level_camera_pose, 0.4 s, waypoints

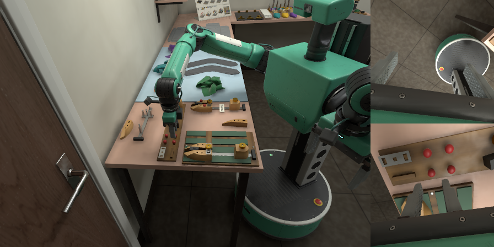R -89 593 682, 0 100 0, 11 0 99, 32. L 324 433 345, 0 100 0, -37 0 93, 110. Base. Camera 1492, -4 63 78, 100 7 0
R478648420500600500511500599032 L581608336500600500463500593110 B500500500

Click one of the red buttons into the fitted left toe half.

R477660421500600500511500599032
